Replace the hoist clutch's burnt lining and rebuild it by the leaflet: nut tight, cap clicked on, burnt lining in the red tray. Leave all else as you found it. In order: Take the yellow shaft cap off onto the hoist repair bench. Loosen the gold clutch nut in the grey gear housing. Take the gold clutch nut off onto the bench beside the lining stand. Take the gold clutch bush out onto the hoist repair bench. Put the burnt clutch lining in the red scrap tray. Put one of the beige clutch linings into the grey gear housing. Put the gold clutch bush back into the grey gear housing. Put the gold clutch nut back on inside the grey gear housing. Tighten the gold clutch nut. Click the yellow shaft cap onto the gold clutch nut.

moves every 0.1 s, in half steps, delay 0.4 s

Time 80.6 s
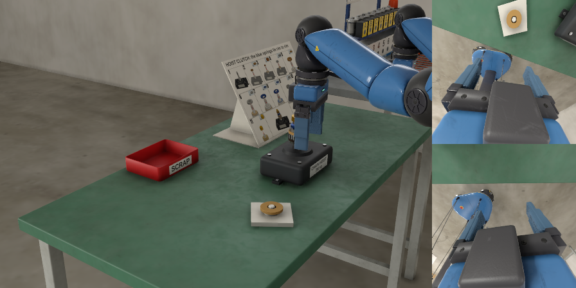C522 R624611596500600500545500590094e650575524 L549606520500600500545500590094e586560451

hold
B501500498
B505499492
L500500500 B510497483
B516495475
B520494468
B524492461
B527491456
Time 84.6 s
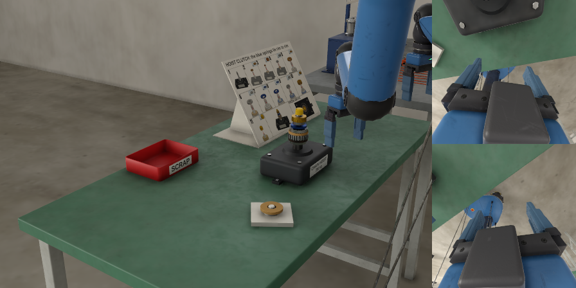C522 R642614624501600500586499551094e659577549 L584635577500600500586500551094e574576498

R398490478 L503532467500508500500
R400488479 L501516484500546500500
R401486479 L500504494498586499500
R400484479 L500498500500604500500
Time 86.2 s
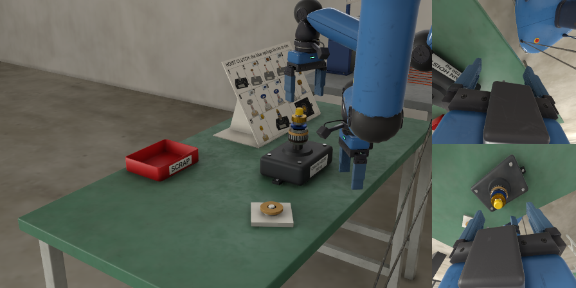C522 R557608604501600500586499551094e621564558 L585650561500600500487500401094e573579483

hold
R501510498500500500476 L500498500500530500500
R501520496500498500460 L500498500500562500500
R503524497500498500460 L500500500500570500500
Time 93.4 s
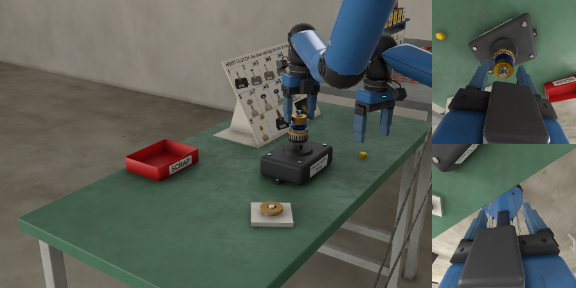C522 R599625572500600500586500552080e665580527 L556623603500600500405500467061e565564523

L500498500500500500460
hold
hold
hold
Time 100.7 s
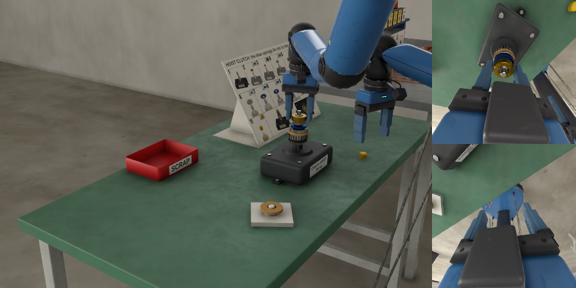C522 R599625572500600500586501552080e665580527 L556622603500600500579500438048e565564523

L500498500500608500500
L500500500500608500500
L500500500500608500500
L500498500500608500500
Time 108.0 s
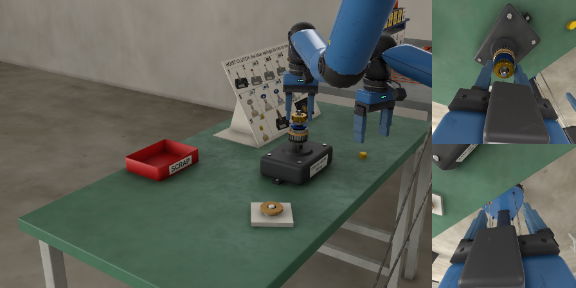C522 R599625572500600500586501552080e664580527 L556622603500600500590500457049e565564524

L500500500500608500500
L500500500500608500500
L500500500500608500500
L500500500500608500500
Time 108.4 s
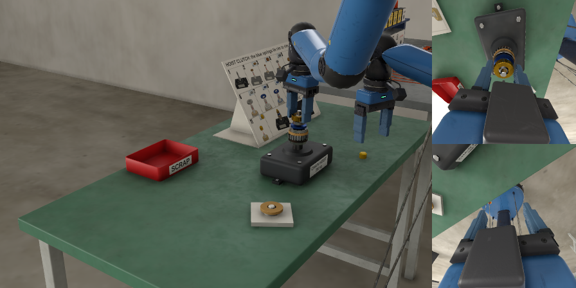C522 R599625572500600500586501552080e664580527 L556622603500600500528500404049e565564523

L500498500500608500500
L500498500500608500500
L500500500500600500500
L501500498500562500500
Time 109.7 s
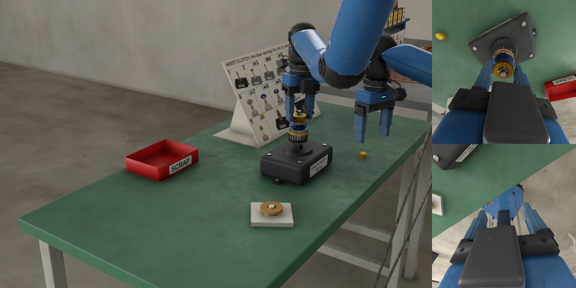C522 R599625572500600500586501552080e664580527 L556622603500600500405500468049e565564523

L500498500500500500490
hold
hold
hold
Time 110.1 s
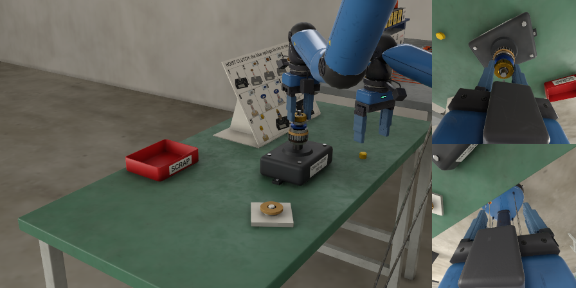C522 R599625572500600500586501552080e664580527 L556622603500600500405500468040e565564523

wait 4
L500496500
hold
hold
L500496500500454500500
L500496500500408500500
L500496500500394500500
L500496500500392500500
L500496500500392500500
L498496499500392500500
L498496499500392500500
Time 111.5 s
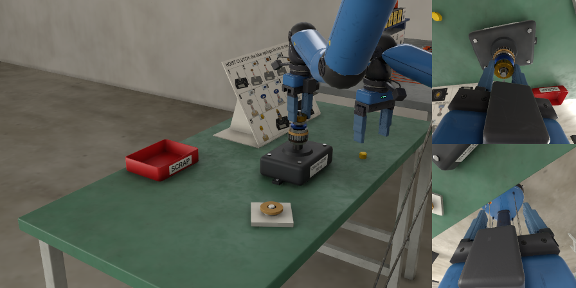C522 R599625572500600500586501552080e664580527 L557622603500600500429500430040e565564523

L498496499500392500500
L498496499500392500500
L498496499500392500500
L499496497500392500500
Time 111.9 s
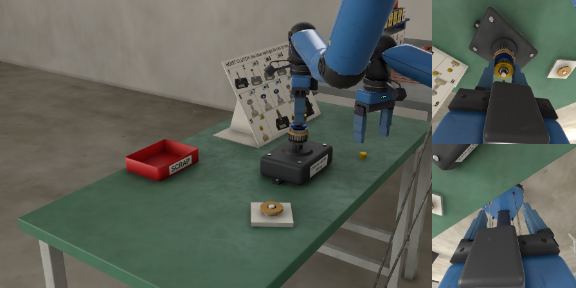C522 R599625572500600500586501552080e664580527 L557622603500600500504500400040e565564523

L499496497500392500500
L501496498500392500500
L501496498500392500500
L501496498500392500500
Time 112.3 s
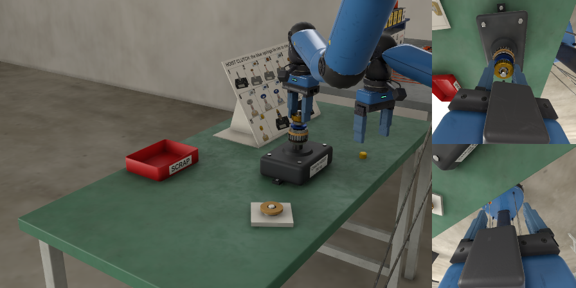C522 R599625572500600500586501552080e664580527 L556622603500600500577500436040e565564523

L501496498500392500500
L501496498500392500500
L501496498500392500500
L501496498500392500500
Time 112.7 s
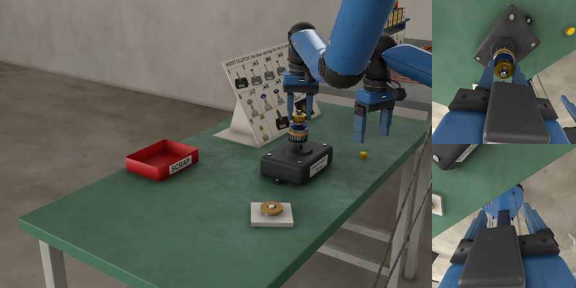C522 R599625572500600500586501552080e664580527 L556622603500600500599500514040e565564523

L501496498500392500500
L501496498500392500500
L501496498500392500500
L501496498500392500500
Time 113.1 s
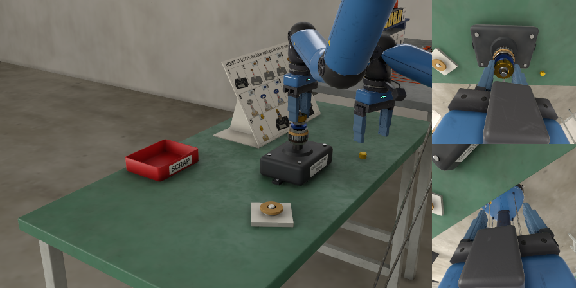C522 R599625572500600500586501552080e664580527 L556622603500600500546500589040e565564523

L501496498500392500500
L500496500500392500500
L500496500500392500500
L500496500500392500500
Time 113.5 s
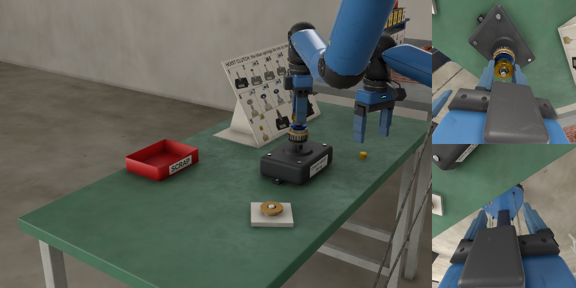C522 R599625572500600500586501552080e664580527 L556622603500600500465500594040e565565523

L500496500500400500510
L500496500500438500508
hold
hold
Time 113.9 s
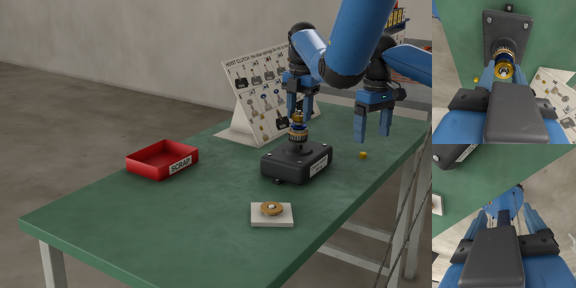C522 R599625572500600500586501552080e665580527 L556622603500600500412500547040e565564523

hold
hold
L501500498498508499500
L501500498498546499500
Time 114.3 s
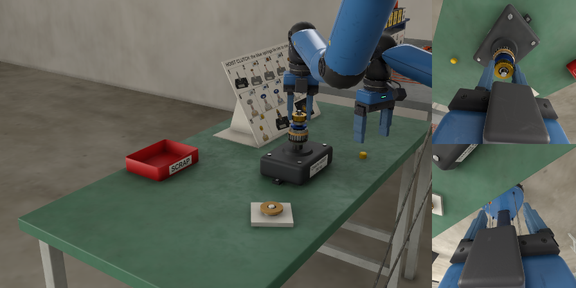C522 R599625572500600500586501552080e664580527 L556621603500600500401500511048e565564523

L500500500500586500500
L500500500500604500500
L501500498500608500500
L501500498500608500500
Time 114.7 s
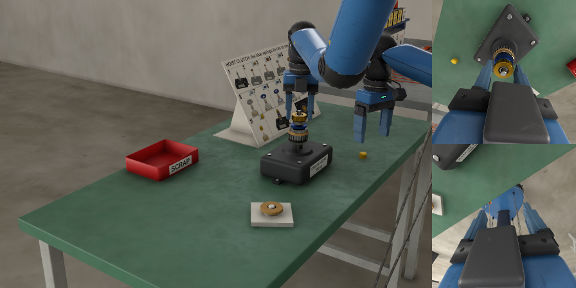C522 R599625572500600500586501552080e664580527 L556621603500600500402500518048e565564524

L500500500500608500500
L500500500500608500500
L500500500500608500500
L500498500500608500500
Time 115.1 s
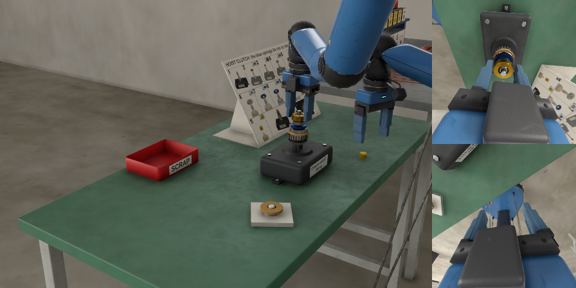C522 R599625572500600500586501552080e664580527 L556621603500600500444500583048e565564523

L500498500498608499500
L501500498498608499500
L500500500500606500500
L500500500500606500500
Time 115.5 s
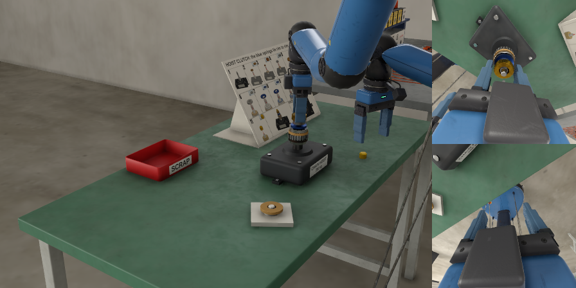C522 R599625572500600500586501552080e664580527 L556621603499600500524500597048e565564523

L500498500500608500500
L500498500500608500500
L501500498498608499500
L501500498498608499500
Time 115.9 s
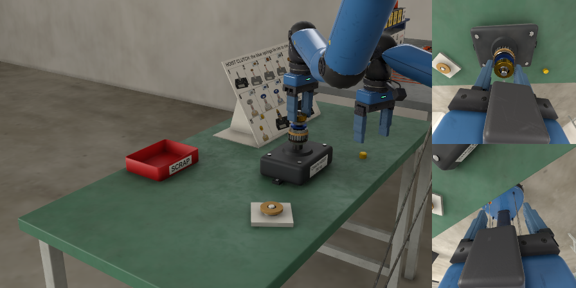C522 R599625572500600500586501552080e664580527 L556621603500600500588500547048e565564523

L500498500500608500500
L500500500500608500500
L500500500500608500500
L500498500500608500500
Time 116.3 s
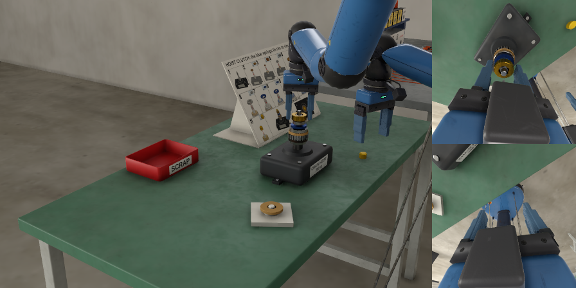C522 R599625572500600500586501552080e664580527 L556621603500600499594500466048e565564524

L500498500500608500500
L500500500500608500500
L500500500500608500500
L500500500500606500500
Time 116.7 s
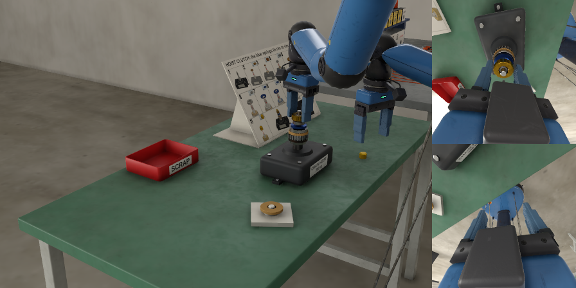C522 R599625572500600500586501552080e664580527 L556621603500600500538500407048e565564524

L500500500500606500500
L501500498500608500500
L501500498498602499500
L500498500498562499500
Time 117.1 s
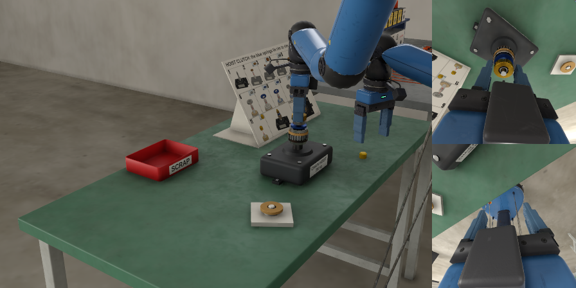C522 R599625572500600500586501552080e664580527 L556621603500600500448500415048e565564524

L500498500501520498500
L500500500
L500500500500500500460
L500498500500500500460
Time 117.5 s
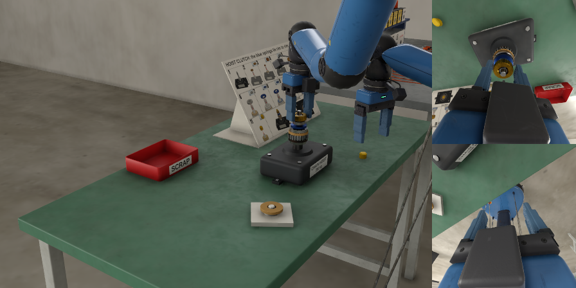C522 R599625572500600500586501552080e664580527 L556621603500600499407499464048e565564524

L500500500500500500460
L500500500
hold
L500498500500498500490
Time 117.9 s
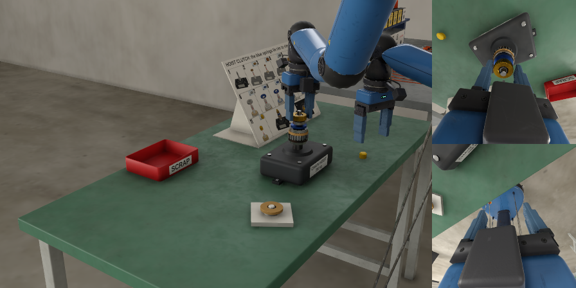C522 R599625572500600500586501552080e664580527 L556621603500600500405500468048e565564524

L500498500500498500490
L500498500500500500490
hold
hold
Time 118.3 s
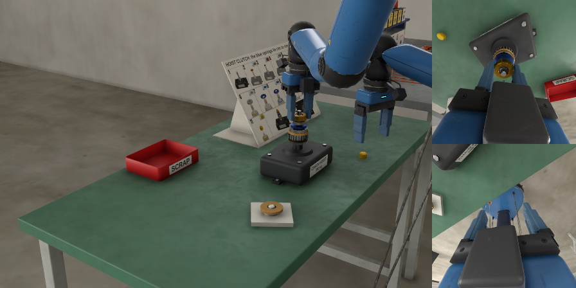C522 R599625572500600500586501552080e664580527 L556621603500600500405500468040e565564524

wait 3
L500498500499454502500
L500498500499408502500
L500498500499394502500
L500498500499392502500
L500498500499392502500
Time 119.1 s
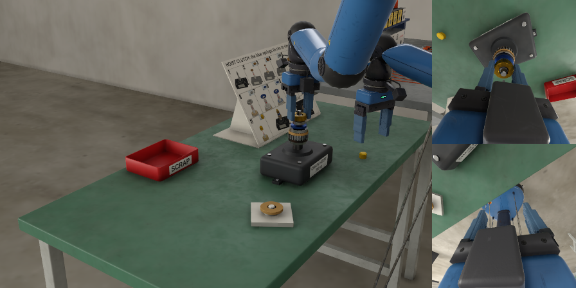C522 R599625572500600500586501552080e664580527 L556621603500600500411500454040e565564524

L500498500499392502500
L500498500499392502500
L500498500499392502500
L500498500500392500500
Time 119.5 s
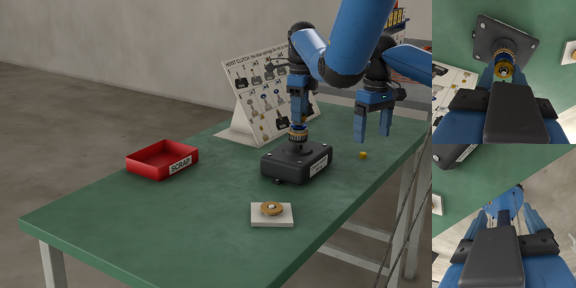C522 R599625572500600500586501552080e664580527 L556621603500600500474500403040e565564523

L501498498500392500500
L501498498500392500500
L501498498500392500500
L501498498500392500500
